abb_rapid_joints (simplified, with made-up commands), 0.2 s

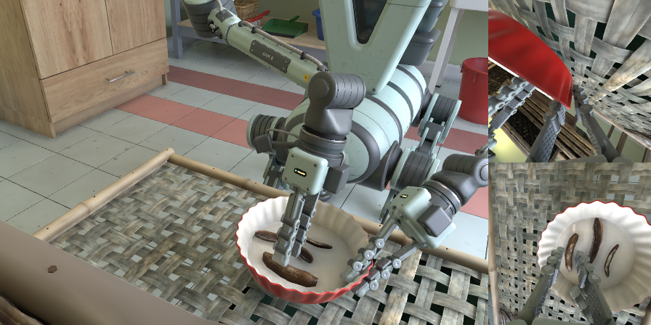R joints 65 2 -85 68 51 -84 -17, 610 70 457, 24 -9 -97, -96 8 -25, 26. L joints 9 48 -42 102 16 -20 82, 583 174 424, 76 -41 -51, -8 72 -69, 14. Torso joints 123. Camera 1060 247 896, -74 -43 -52, -51 86 2
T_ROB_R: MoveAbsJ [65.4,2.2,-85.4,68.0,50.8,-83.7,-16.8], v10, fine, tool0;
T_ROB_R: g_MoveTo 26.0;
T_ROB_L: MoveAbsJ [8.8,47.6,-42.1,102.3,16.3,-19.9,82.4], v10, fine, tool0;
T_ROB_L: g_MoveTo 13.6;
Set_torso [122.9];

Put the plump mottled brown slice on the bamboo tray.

T_ROB_R: MoveAbsJ [65.4,2.0,-85.6,67.9,50.4,-83.7,-16.6], v10, fine, tool0;
T_ROB_L: MoveAbsJ [8.7,48.0,-42.0,102.2,17.1,-18.6,82.8], v30, fine, tool0;
T_ROB_L: g_MoveTo 0.0;
